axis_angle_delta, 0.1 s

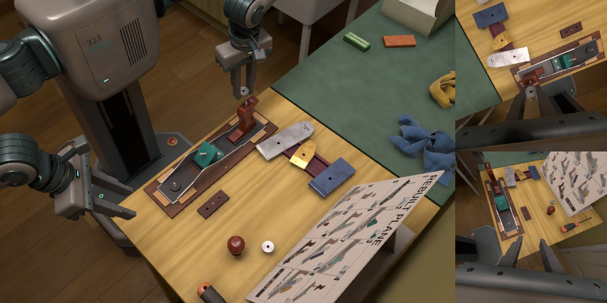R 469 -245 193, 25 44 -86, 87 -50 0, 46. L 407 170 167, 0 0 -100, -26 -97 0, 28. Base. Camera 906 -346 959, -41 37 -83, 70 71 -3

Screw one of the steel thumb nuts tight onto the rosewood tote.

right position: 0.0 0.0 0.0
left position: 0.3 -0.1 -0.1; gripper: 0.0
base: 0.0 0.0 0.0
